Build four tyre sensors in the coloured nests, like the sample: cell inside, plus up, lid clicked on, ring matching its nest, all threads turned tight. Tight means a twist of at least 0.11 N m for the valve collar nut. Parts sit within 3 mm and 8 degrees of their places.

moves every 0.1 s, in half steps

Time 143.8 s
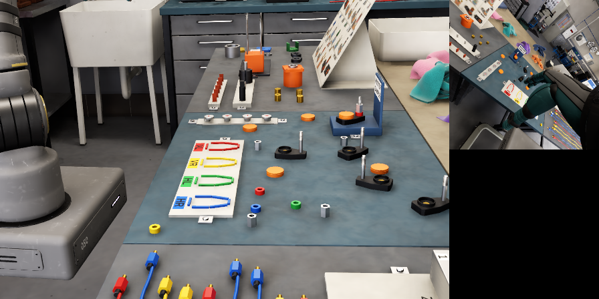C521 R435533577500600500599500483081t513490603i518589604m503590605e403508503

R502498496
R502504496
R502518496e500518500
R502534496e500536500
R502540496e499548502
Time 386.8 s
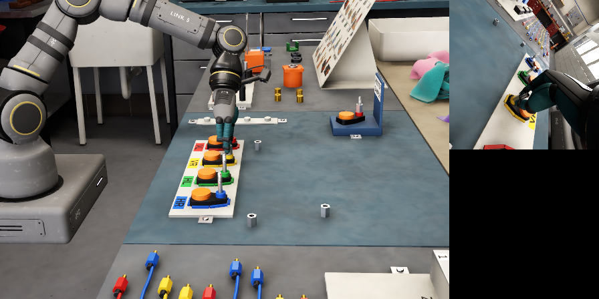C521 R496605531501600500476500403001t511530604i513550605m506538553e425532556

R499502497502512501500
R498502499502510501500
R498502499499510502500
R498502499499512502500
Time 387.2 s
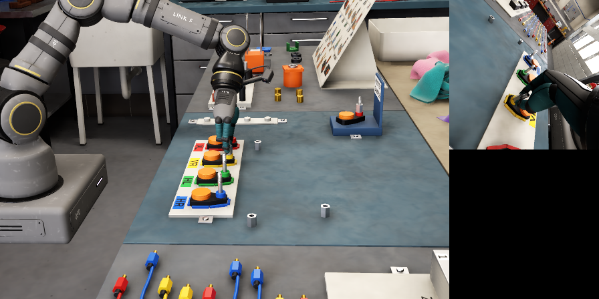C521 R496605531500600500471500404001t511530604i513550605m506538553e426533556

R501502498500512500500
R499502497502512501500
R498502499500510500500
R498502499500510500500
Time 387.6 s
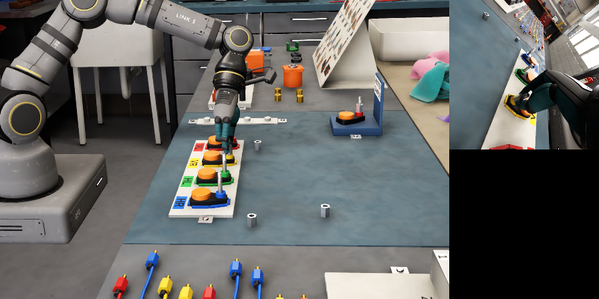C521 R496605531500600500464500407001t511530604i513550605m506538553e428534556

R498502499500512500500
R498502499502512501500
R498502499502512501500
R498502499500512500500
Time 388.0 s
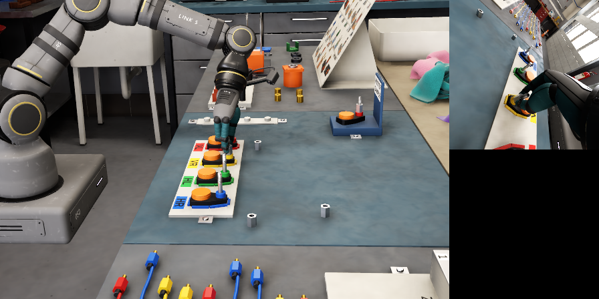C521 R496605531500600500459500409001t510530604i513550605m506538553e429535556

R498502499499512502500t510528486
R498502499499512502500
R498502499502510501500
R498502499500510500500
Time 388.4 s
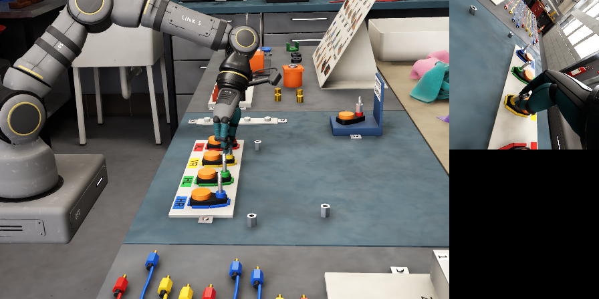C521 R496605531500600500453500412001t511530604i513550605m506538553e430536556

R498502499500512500500
R500502500500512500500
R500502500502512501500
R498502499502512501500
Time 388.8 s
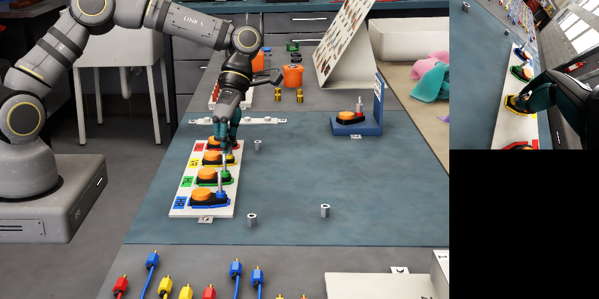C521 R496605531500600500448500415001t511530604i513550605m506538553e431537556

R498502499500510500500
R498502499500508500500
hold
hold
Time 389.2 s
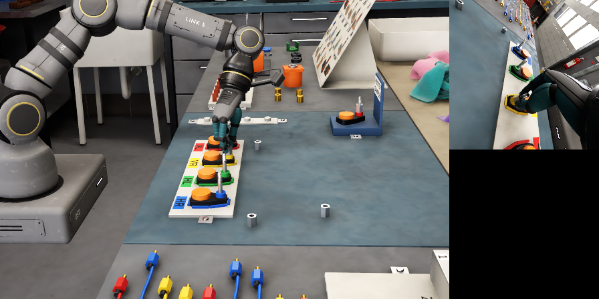C521 R496605531500600500444500417001t511530604i513550605m506538553e432538556

hold
Rt511528486
hold
hold
hold
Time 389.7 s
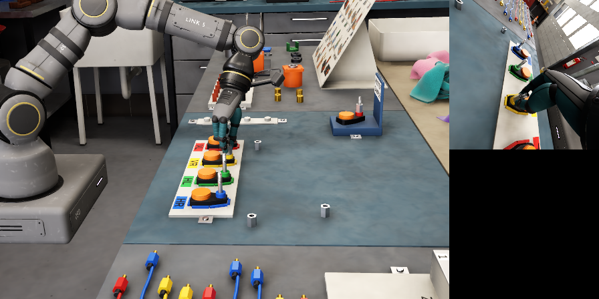C521 R496605531500600500444500417001t512530604i513550605m506538553e432538556

hold
Rt505515494i502485494
Rt499500500i500499500
Rt500499500i500501500
R500502500t501499500i500502500
Rt501499500i500502500
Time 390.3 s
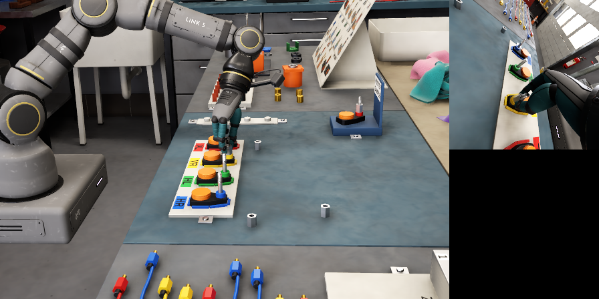C521 R496605531500600500443500418005t511528604i513553605m506538553e432538556

Rt501498500i500502500
Rt501492500i500506500m500499504
Rt501494500m500500505
Ri500503500m500500505
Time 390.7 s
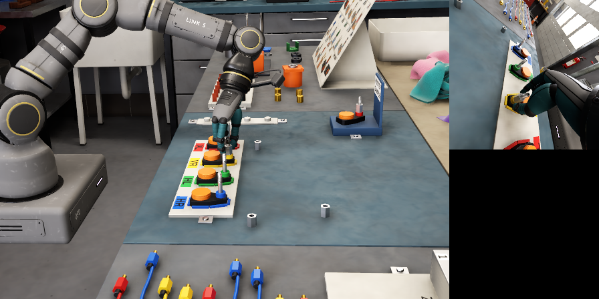C521 R496605531500600500443500418014t512522604i513558605m506537556e432538556

Rm500500505
Ri500499500m500500504
Rm500500502
Rm500500502
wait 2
